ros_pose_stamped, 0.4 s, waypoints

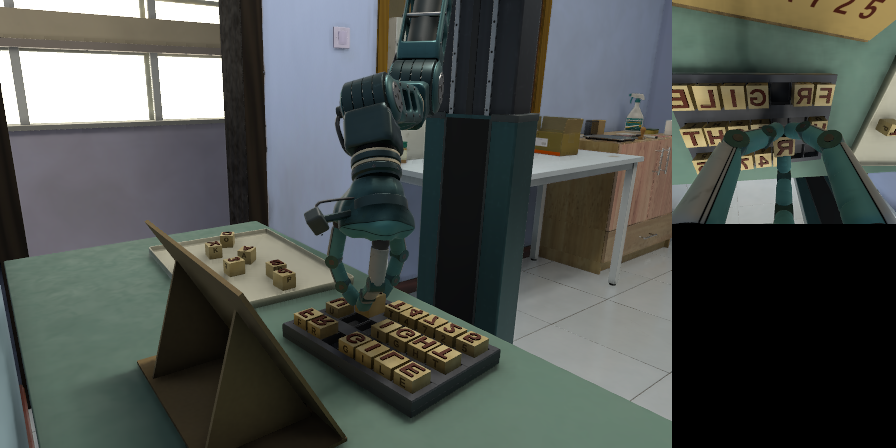R 513 206 73, -1 -15 -99, -55 -83 13, 21, tips 0 -9 153, 8 5 152, -33 19 153. Base. Camera 960 600 332, -69 -68 -27, -70 71 1
pose: {position: {x: 0.5130, y: 0.2060, z: 0.0726}, orientation: {x: 0.955, y: -0.286, z: 0.017, w: 0.072}}
gripper: {position: 0.0210}
thumb: {thumb_x: 0.0000, thumb_y: -0.0094, thumb_z: 0.1527}
index: {index_x: 0.0081, index_y: 0.0047, index_z: 0.1523}
middle: {middle_x: -0.0325, middle_y: 0.0188, middle_z: 0.1529}
base: {forward: 0.0000, left: 0.0000, turn_left: 0.000}

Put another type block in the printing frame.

pose: {position: {x: 0.5109, y: 0.2050, z: 0.0528}, orientation: {x: 0.956, y: -0.287, z: 0.016, w: 0.066}}
gripper: {position: 0.0060}
thumb: {thumb_x: 0.0000, thumb_y: -0.0051, thumb_z: 0.1507}
index: {index_x: 0.0040, index_y: 0.0018, index_z: 0.1500}
middle: {middle_x: -0.0187, middle_y: 0.0109, middle_z: 0.1489}
base: {forward: 0.0001, left: 0.0000, turn_left: 0.000}
